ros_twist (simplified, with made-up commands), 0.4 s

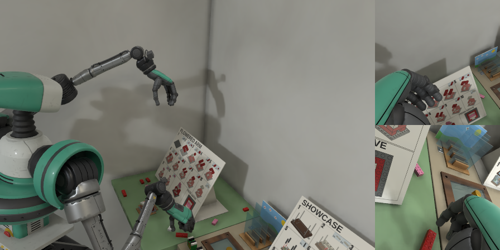R 384 -374 34, 2 1 -100, 47 -88 0, 34, tips 15 13 125, 15 80 125, 6 43 74, -10 40 66, -21 39 60. L 509 -197 499, -27 -22 -94, -82 57 10, 45, tips 15 -17 124, 21 -77 125, 4 -77 125, -13 -77 122, -28 -80 109. Base. Camera -427 -862 878, 79 47 -38, 52 -85 3

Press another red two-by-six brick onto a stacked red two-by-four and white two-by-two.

right_twist: {linear: {x: -0.001, y: 0.002, z: -0.044}, angular: {x: 0.01, y: 0.01, z: 0.00}}
right_gripper: {position: 0.034}
right_thumb: {thumb_x: 0.000, thumb_y: 0.000, thumb_z: 0.000}
right_index: {index_x: 0.000, index_y: 0.000, index_z: 0.000}
right_middle: {middle_x: 0.000, middle_y: 0.000, middle_z: 0.000}
right_ring: {ring_x: 0.000, ring_y: 0.000, ring_z: 0.000}
right_little: {little_x: 0.000, little_y: 0.000, little_z: 0.000}
left_twist: {linear: {x: 0.000, y: 0.000, z: 0.000}, angular: {x: 0.00, y: 0.00, z: 0.00}}
left_gripper: {position: 0.045}
left_thumb: {thumb_x: 0.000, thumb_y: 0.000, thumb_z: 0.000}
left_index: {index_x: 0.000, index_y: 0.000, index_z: 0.000}
left_middle: {middle_x: 0.000, middle_y: 0.000, middle_z: 0.000}
left_ring: {ring_x: 0.000, ring_y: 0.000, ring_z: 0.000}
left_little: {little_x: 0.000, little_y: 0.000, little_z: 0.000}
cmd_vel: {linear: {x: 0.000, y: 0.000}, angular: {z: 0.000}}
